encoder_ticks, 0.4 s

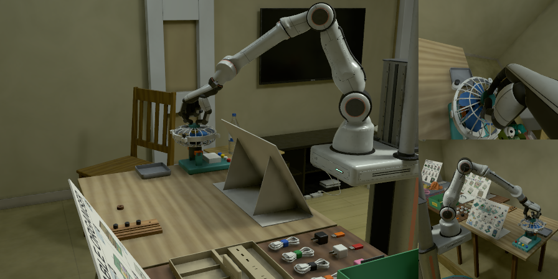R joints 37 17 107 -13 18 7, 592 -381 199, 4 -4 -100, 76 -64 6, 1, tips 24 50 150, 26 83 153, 9 61 95, -14 58 85, -30 58 77. Torso joints 583. Base. Camera 1097 1403 631, -29 -92 -26, -95 31 -1
2465,2247,3262,1895,2253,2123,1,24,50,150,26,83,153,9,61,95,-14,58,85,-30,58,77,583,0,0,2048

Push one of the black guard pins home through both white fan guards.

2465,2257,3269,1886,2237,2140,11,24,44,154,25,90,156,9,63,97,-15,59,85,-30,57,77,583,0,0,2048
